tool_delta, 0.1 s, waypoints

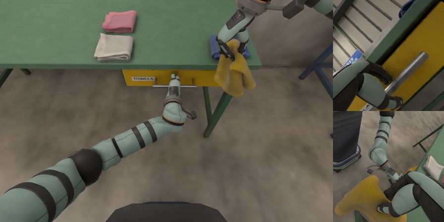R 182 300 356, 42 91 0, -91 42 0, 7, tips 12 22 105, 18 41 105, 4 42 106. L 34 528 444, 0 71 71, 0 71 -71, 39, tips 13 -14 105, 18 -65 106, 4 -65 106. Base. Head 0 45. Camera 1254, 0 86 52, 100 0 0

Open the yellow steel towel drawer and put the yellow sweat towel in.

R501500499500500500494t505536484i497481489m501488493 L500500500500500500497t500497500i500503500m500504500 B499500500 E500501
